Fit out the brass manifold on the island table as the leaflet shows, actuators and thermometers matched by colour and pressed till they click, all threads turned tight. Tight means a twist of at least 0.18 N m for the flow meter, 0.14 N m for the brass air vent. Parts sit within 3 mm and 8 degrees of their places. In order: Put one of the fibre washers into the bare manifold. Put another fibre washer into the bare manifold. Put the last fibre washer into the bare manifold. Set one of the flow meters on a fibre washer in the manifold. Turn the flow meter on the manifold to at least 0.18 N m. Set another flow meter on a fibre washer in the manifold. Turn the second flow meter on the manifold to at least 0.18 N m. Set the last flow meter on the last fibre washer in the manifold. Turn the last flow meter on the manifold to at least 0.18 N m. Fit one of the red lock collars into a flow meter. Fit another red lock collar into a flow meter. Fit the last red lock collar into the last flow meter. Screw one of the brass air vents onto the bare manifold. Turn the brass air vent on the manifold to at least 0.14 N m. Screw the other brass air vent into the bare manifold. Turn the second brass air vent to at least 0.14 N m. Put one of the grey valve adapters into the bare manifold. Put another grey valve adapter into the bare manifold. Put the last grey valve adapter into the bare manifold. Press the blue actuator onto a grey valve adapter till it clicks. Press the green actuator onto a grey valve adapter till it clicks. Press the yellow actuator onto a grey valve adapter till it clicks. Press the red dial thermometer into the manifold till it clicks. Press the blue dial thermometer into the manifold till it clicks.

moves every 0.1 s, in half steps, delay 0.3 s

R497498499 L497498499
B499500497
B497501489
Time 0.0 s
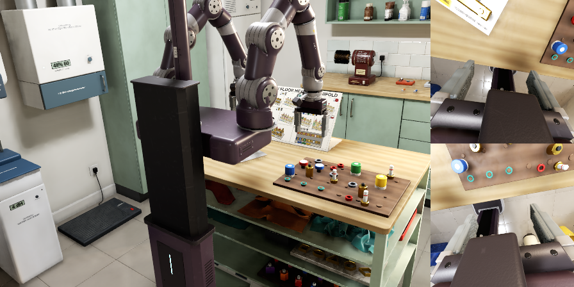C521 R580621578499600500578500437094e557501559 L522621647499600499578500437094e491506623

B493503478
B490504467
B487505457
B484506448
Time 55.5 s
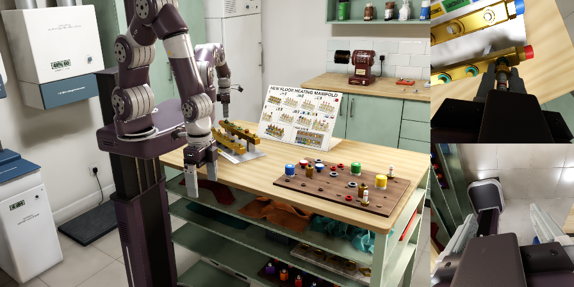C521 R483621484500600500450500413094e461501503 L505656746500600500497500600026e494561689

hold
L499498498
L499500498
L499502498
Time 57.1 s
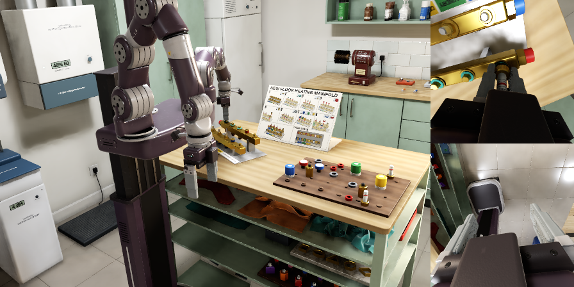C521 R483621484500600501450500413094e461501503 L506658746500600500497500600026e494563689

L501518497
hold
hold
hold
L501506497
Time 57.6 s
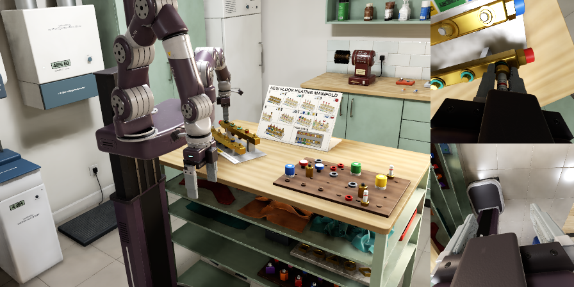C521 R483621483500600501450500413094e461501503 L505658746500600500497500600026e494564689

L501494497
L501492497
hold
hold
hold
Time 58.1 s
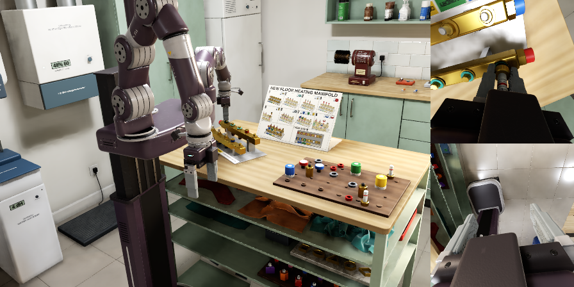C521 R483621484499600500450500413094e461501503 L506657746500600500497500600026e494562689

hold
L501498497
hold
L500498496
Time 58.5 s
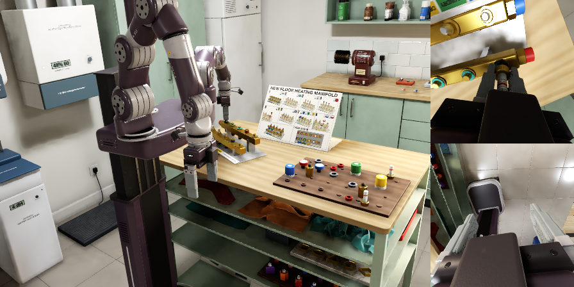C521 R483621484500600500450500413094e461501503 L506657746500600500497500600026e494562689

hold
hold
hold
hold
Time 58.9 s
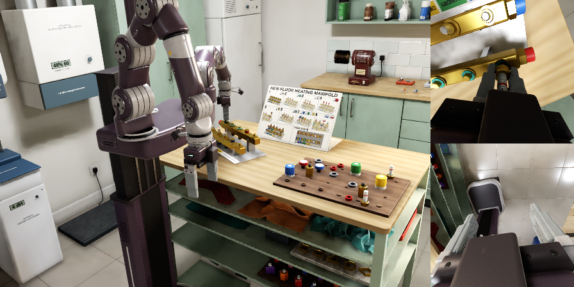C521 R483621484500600500450500413094e461501503 L506657746500600500497500600026e494561689

L501498497
hold
L501498497
L501500497
L501502497
L499504498
L499504498
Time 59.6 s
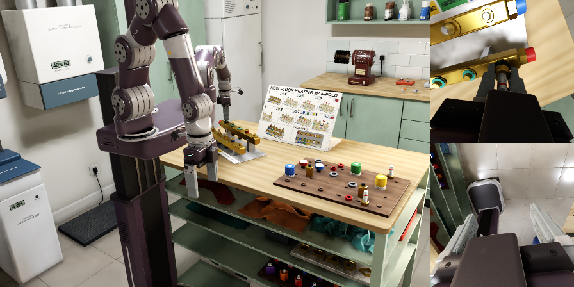C521 R483621484500600500450500413094e461501503 L506658745500600500497500600026e495562689

L498506497
L501506497
L501504497
hold
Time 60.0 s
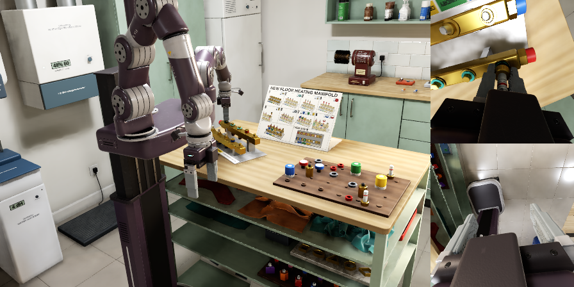C521 R483621484500600500450500413094e461501503 L506658745500600500497500600026e494563689

hold
hold
L501502497500542500500
L501502497500586500500
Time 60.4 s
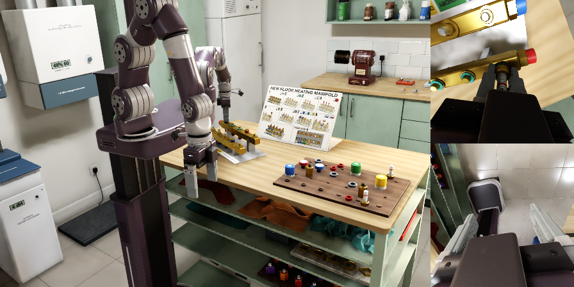C521 R483621484500600500450500413094e461501503 L506659746500600500497500600026e495563689

L501502497500602500500
L501502497500604500500
L501502497500606500500
L501502497501606502500
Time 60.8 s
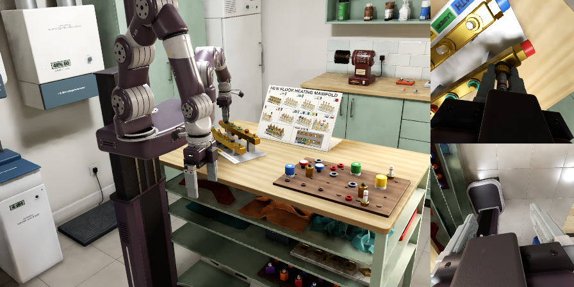C521 R483621484500600500450500413094e461501503 L506659745500600500545500589026e494563689

L501502497501604502500
L501502497501604502500
L501502497498604501500
L501502497499606503500
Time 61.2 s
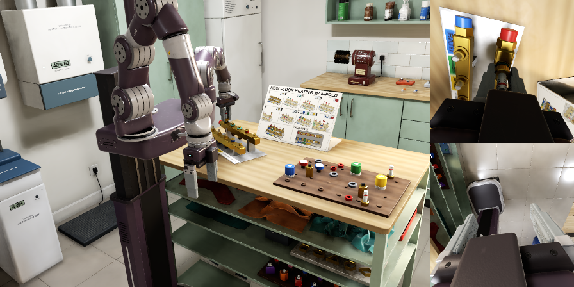C521 R483621484500600500450500413094e461501503 L506659745500600500595500531026e494563689

L501502497501606502500
L501502497501604502500
L502502496501604502500
L502502496501604502500
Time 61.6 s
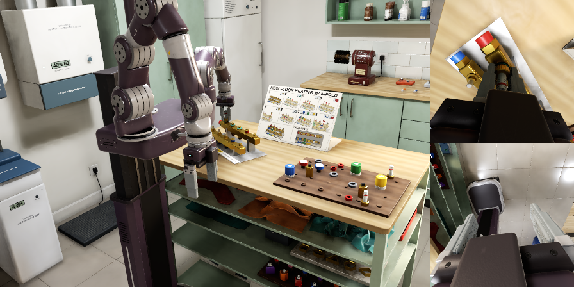C521 R483621484500600500450500413094e461501503 L506659745500600500589500455026e494563689

L502502496499604503500
L502502496501604502500
L502502496501606502500
L502502496501606502500
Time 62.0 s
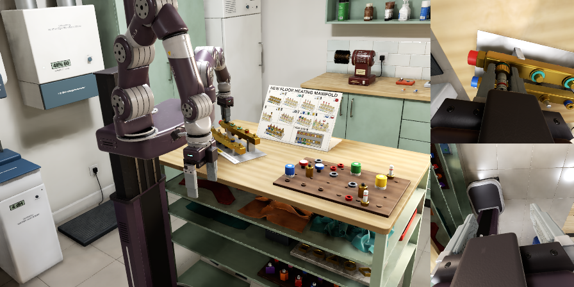C521 R483621484500600500450500413094e461501503 L506659745500600500523500403026e494563689

L502502496501604502500
L502502496501606502500
L502502496500606500500
L502502496500604500500
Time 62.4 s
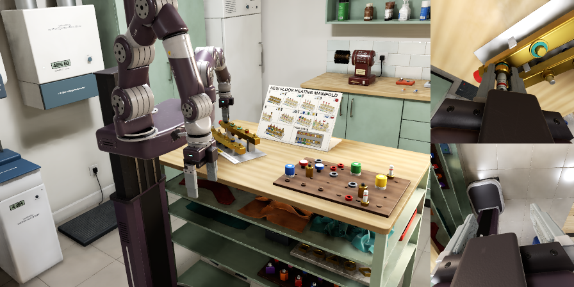C521 R483621484500600500450500413094e461501503 L506659746500600500448500415026e494563689

L502502496500604500500
L502502496500598500500
L502502496500562500500
hold
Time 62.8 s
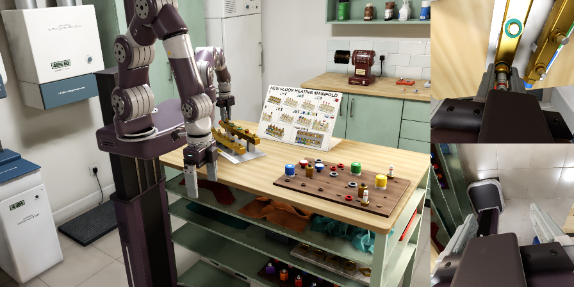C521 R483621484500600500450500413094e461501503 L506659746500600500403500475026e494564689

L502502496500504500500
hold
L501498497
hold
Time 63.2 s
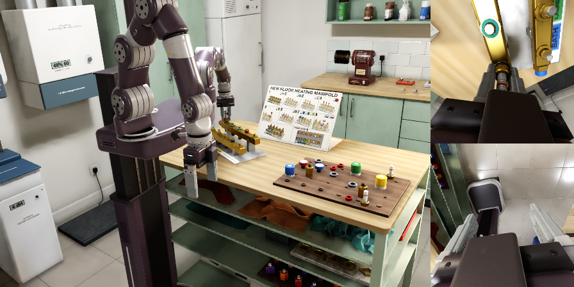C521 R483621484500600500450500413094e461501503 L506659746500600500400500493026e494564689

hold
hold
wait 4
L499498498500500500510
L499498498500500500508
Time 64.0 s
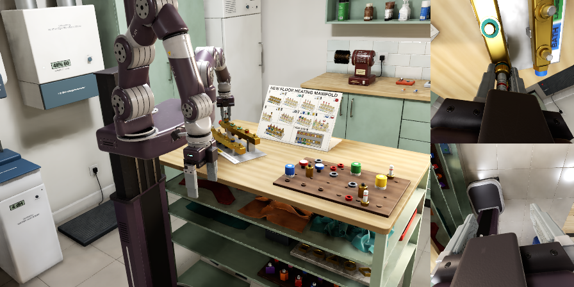C521 R483621484500600500450500413094e461501503 L506659746500600500400500493026e494563689

hold
L501498497500472500500
L502500496500428500500
L502500496500400500500
L501500497502392499500
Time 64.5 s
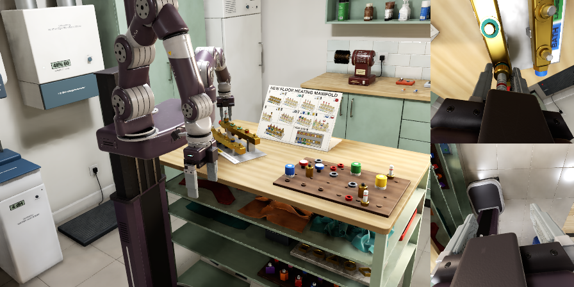C521 R483621484499600500450500413094e461501503 L506659746500600500400500491034e494564689

L499498498502390499500
L498498497500390500500
L498498497499390498500
L499498498499392498500
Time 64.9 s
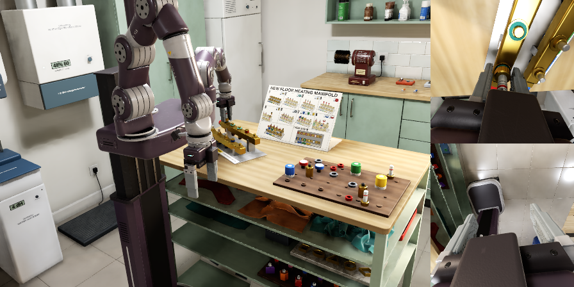C521 R483621484499600500450500413094e461501503 L506660746500600501440500420034e495563689

L499498498500390500500
L501498497500390500500
L501498497501390497500
L499498498501392497500
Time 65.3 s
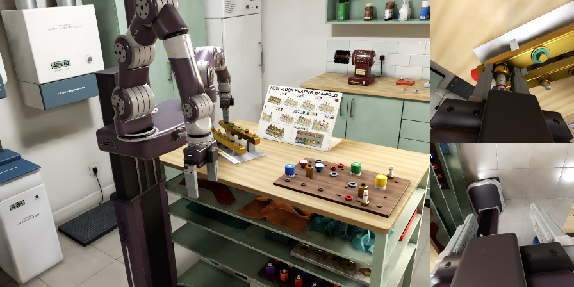C521 R483621484500600500450500413094e461501503 L506660745500600500508500400034e494564689

L499498498500392500500
L499498498500390500500
L501498497499390498500
L499496498499392498500
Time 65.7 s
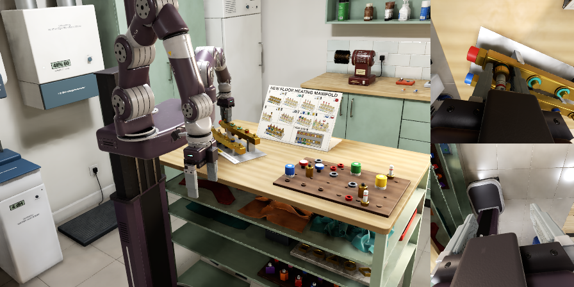C521 R483621484500600500450500413094e461501503 L506660745500600500578500438034e495564689

L499496498500392500500
L499498498502390499500
L501498497502390499500
L498498497501392497500
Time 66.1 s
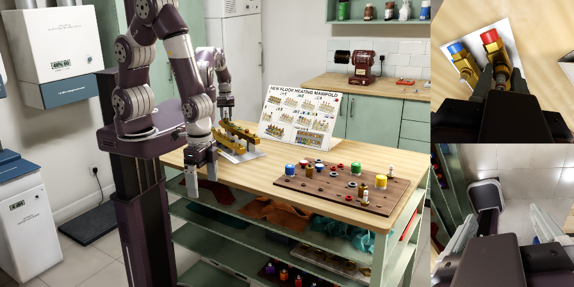C521 R483621484500600500450500413094e461501503 L506660746500600500597500525034e495564689

L499498498501392497500
L499498498499390498500
L501498497500390500500
L501498497500392500500
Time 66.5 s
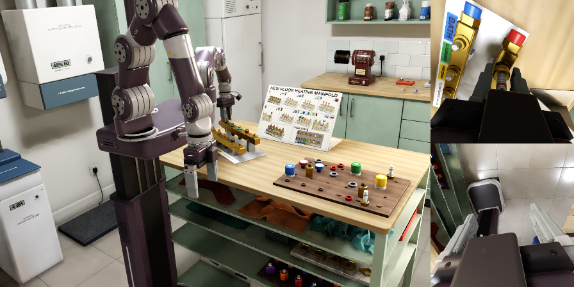C521 R483621484499600500450500413094e461501503 L506660745500600500556500583034e494564689

L499498498502392499500
L499498498502390499500
L499496498500390500500
L499498498499390498500
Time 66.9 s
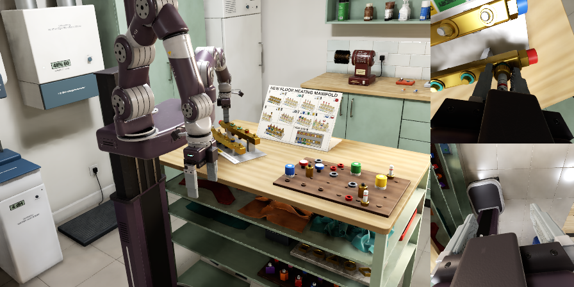C521 R483621484500600500450500413094e461501503 L506660745500600500478500597034e494564689

L499498498502420499500
L501498497500464500500
L501496497500492500500
L499498498500500500466
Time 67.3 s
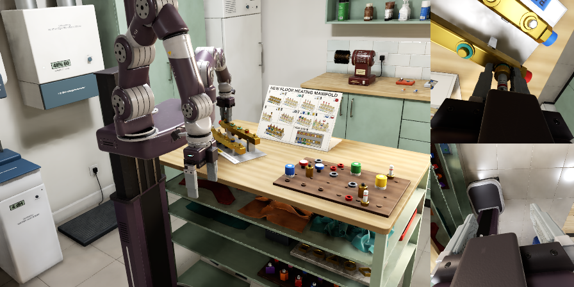C521 R483621484500600500450500413094e461501503 L506660745500600500414500552034e494564689

L499498498
hold
hold
hold
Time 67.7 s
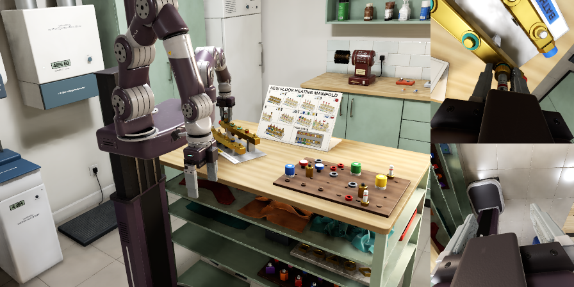C521 R483621484500600500450500413094e461501503 L506660746500600500410500544026e494564689

L501498497500528500500
L501498497500572500500
L501498497500602500500
L501498497501610502500
L501498497501608502500
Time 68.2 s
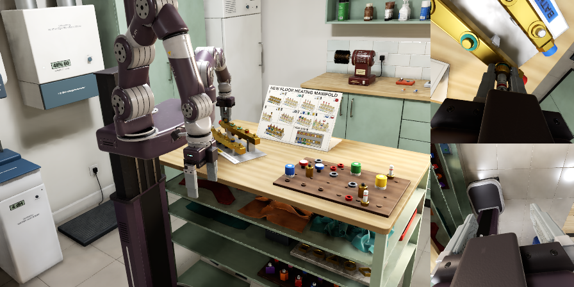C521 R483621484500600500450500413094e461501503 L506660746500600500418500558026e494564689

L501498497501608502500
L501498497501610502500
L501498497501610502500
L501498497501610502500
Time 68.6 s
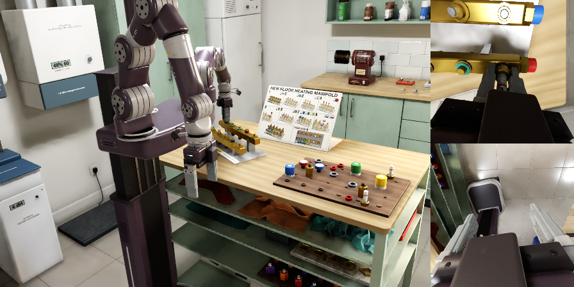C521 R483621484500600500450500413094e461501503 L506660746500600500496500600026e494564689

L501498497501610502500
L501498497501608502500
L501498497501608502500
L501498497500610500500
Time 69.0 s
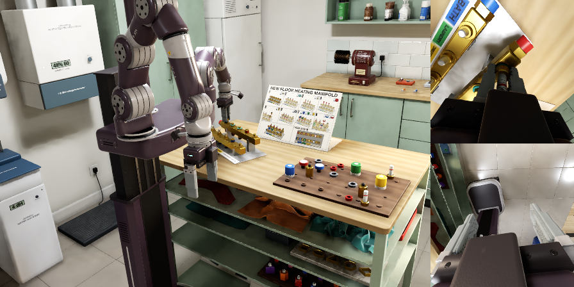C521 R483621484500600500450500413094e461501503 L506660745500600500571500570026e494564689

L501498497500610500500
L501498497501608502500
L501498497501608502500
L501498497501610502500
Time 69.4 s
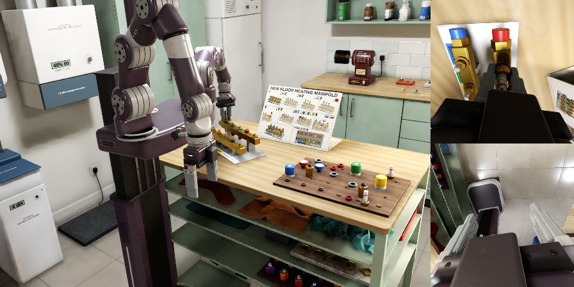C521 R483621484500600500450500413094e461501503 L506660745500600500600500506026e494564689

L501498497501610502500
L501498497501610502500
L501498497501610502500
L501498497502608503500
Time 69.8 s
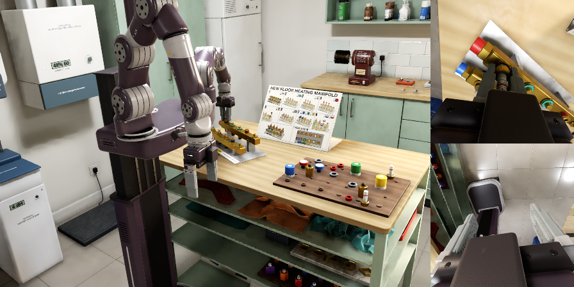C521 R483621484500600500450500413094e461501503 L506660745501600500565499424026e494564689

L501498497502608503500
L502498496501610502500
L502498496501610502500
L502498496501610502500
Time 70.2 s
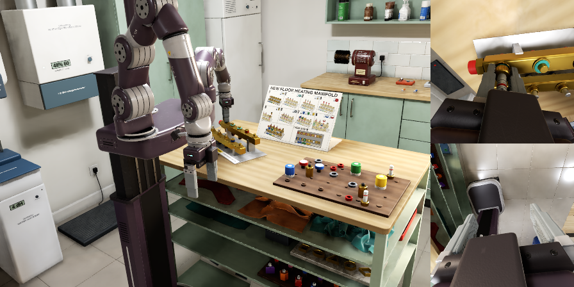C521 R483621484500600500450500413094e461501503 L506660746500600499499499400026e494564689

L502498496500610500500
L502498496500608500500
L502498496500608500500
L502498496500582500500
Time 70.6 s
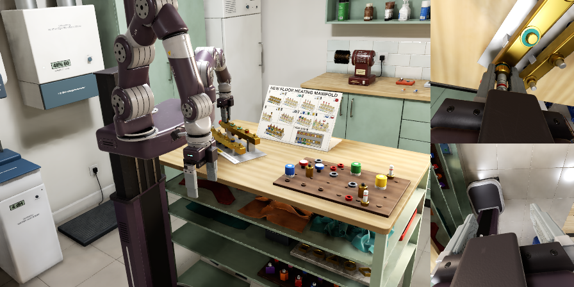C521 R483621484500600500450500413094e461501503 L506660746500600500426500433026e494564689

L502498496500536500500
L501498497500508500500
hold
L502498496500500500510
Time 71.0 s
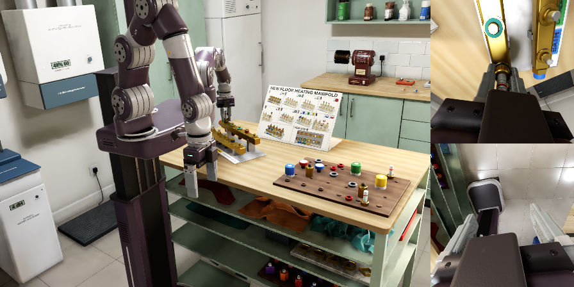C521 R483621484500600500450500413094e461501503 L506660746500600500400500493026e494564689

L502498496500500500508
L501498497500498500500
L499498498500470500500
L497498499502426499500
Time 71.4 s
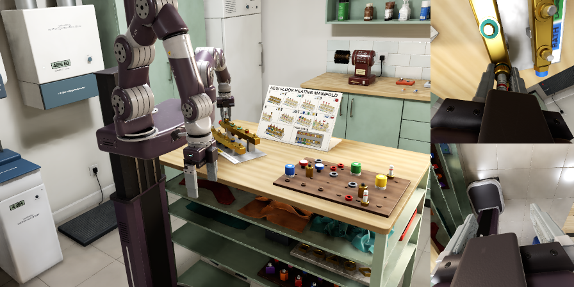C521 R483621484500600500450500413094e461501503 L506660745500600500400500495035e495564689

L498498497502400499500
L498496497500392500500
L499498498500390500500
L499498498499390498500
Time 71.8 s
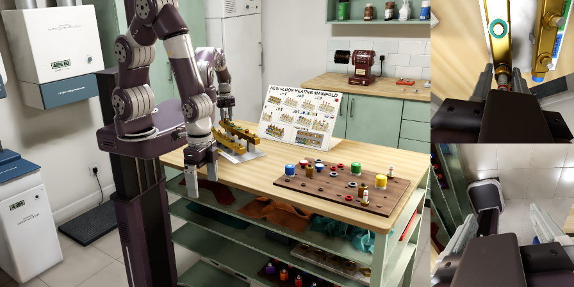C521 R483621484499600500450500413094e461501503 L506660745500600500409500460034e494564689

L501498497499392498500
L501498497500390500500
L499498498500390500500
L499496498500392500500
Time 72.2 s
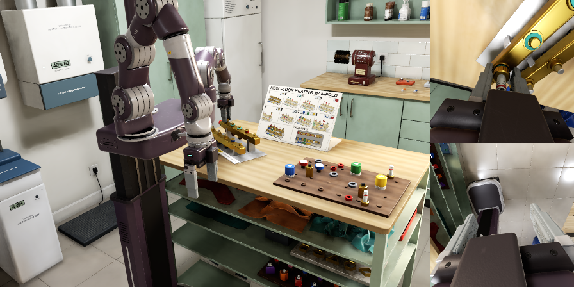C521 R483621484499600500450500413094e461501503 L506660745500600500477500403034e494564689

L499498498500392500500
L501498497502390499500
L501498497501390497500
L499496498501392497500
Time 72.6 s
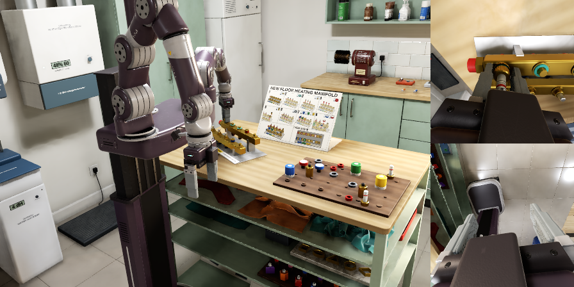C521 R483621484500600500450500413094e461501503 L506660745500600500547500412034e495564689

L499498498499392498500
L499498498499390498500
L499498498500390500500
L499498498500392500500
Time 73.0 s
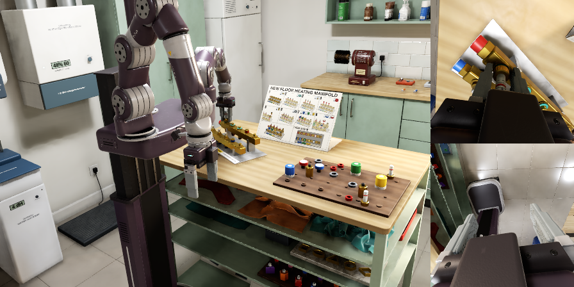C521 R483621484500600500450500413094e461501503 L506660745500600500599500484034e494564689

L501498497502392499500
L500498496502390499500
L500496496499390498500
L499498498499390498500
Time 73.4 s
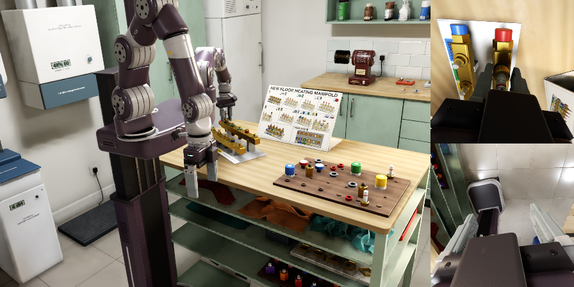C521 R483621484500600500450500413094e461501503 L506660746500600500585500553034e495564689

L499498498502392499500
L499498498502392499500
L499498498500390500500
L499498498500390500500
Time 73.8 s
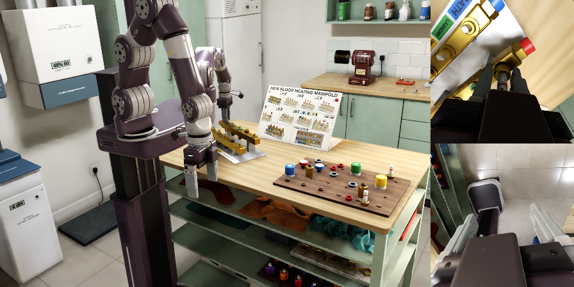C521 R483621484500600500450500413094e461501503 L506660745500600500508500600034e494564689

L501498497502392499500
L501498497502392499500
L499498498500420500500
L499496498500464500500
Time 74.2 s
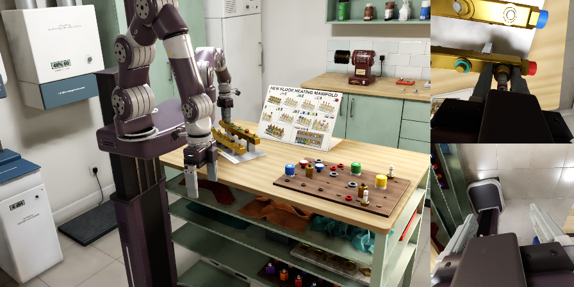C521 R483621484499600500450500413094e461501503 L506660745500600500432500574034e494564689

hold
L499498498500500500466
hold
hold
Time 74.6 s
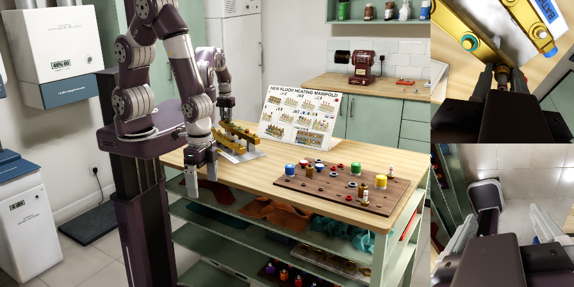C521 R483621484499600500450500413094e461501503 L506660745500600500410500544034e494564689

hold
hold
L501498497500528500500
L501498497500572500500
L501498497500602500500
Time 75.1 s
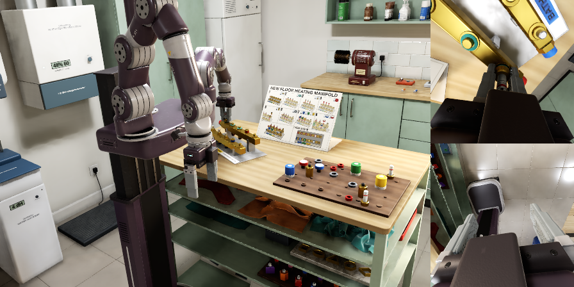C521 R483621484500600500450500413094e461501503 L506660745500600500410500544026e494564689

L501498497500610500500
L501498497500608500500
L501498497501608502500
L501498497501610502500
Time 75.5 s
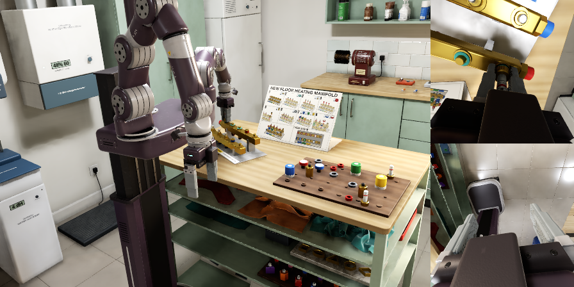C521 R483621484500600500450500413094e461501503 L506660746500600500466500594026e494564689

L501498497501610502500
L502498496501610502500
L502498496501608502500
L502498496500608500500
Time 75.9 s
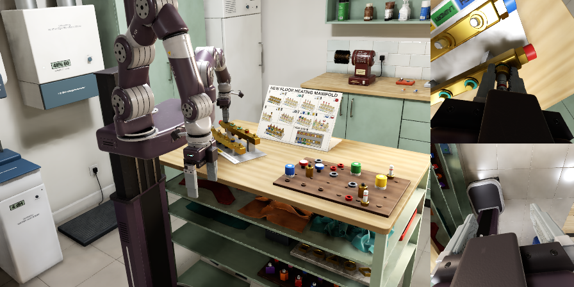C521 R483621484500600500450500413094e461501503 L506660746500600500537500593026e494564689

L501498497500610500500
L501498497501610502500
L501498497501610502500
L502498496501608502500
